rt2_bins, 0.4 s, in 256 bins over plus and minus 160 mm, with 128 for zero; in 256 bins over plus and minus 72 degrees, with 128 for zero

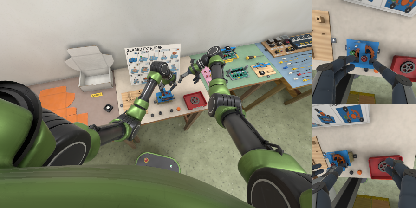R 673 -78 169, -8 19 -98, 40 -89 -21, 100, tips 0 -59 146, 12 58 147, -12 58 147. L 591 48 140, -3 4 -100, 45 -89 -5, 42, tips 0 30 146, 12 -29 146, -12 -29 146. Base. Head 13 63. Camera 97 14 897, 44 10 -89, 22 -98 0

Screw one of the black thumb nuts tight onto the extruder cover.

0 128 128 158 128 128 128 52 128 128 128 128 128 128 128 128 128 128 128 158 128 128 128 170 128 128 128 128 128 128 128 128 128 128 128 128 128 128
